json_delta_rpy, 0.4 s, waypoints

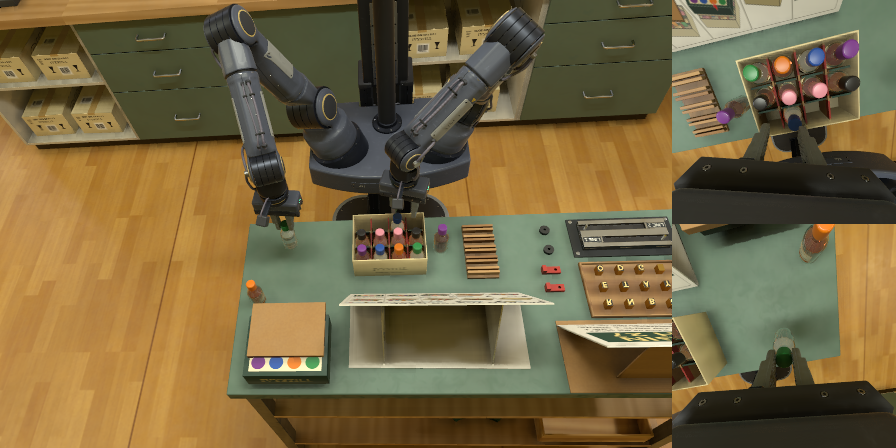R 372 -270 133, 0 0 -100, -11 -99 0, 22. L 343 33 138, 0 0 -100, -30 -95 0, 40. Base. Camera 1120 -7 1255, -55 -10 -83, -2 99 -10

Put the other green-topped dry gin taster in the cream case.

{"right": {"position": {"x": -21.1, "y": 130.2, "z": 50.9}, "rotation": {"roll": -0.3, "pitch": 0.0, "yaw": 14.5}, "grip": 0.00}, "left": {"position": {"x": 30.0, "y": 93.0, "z": 1.6}, "rotation": {"roll": -0.3, "pitch": 0.2, "yaw": 9.8}}}
